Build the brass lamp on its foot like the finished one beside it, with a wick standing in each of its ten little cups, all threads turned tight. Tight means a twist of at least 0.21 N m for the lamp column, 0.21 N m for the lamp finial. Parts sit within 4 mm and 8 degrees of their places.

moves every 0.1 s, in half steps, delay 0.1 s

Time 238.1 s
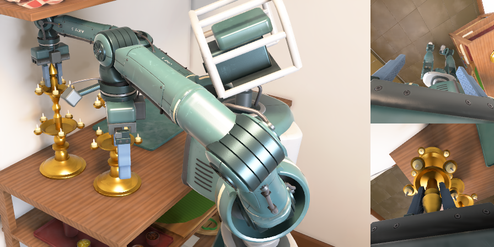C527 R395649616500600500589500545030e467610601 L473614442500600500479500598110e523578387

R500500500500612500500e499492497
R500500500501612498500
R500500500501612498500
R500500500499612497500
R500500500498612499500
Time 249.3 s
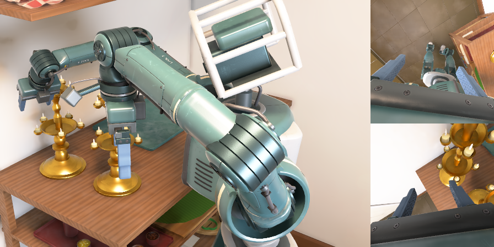C527 R389650577464579550582501558070e466607599 L473614442500600500479500598110e523578387

done
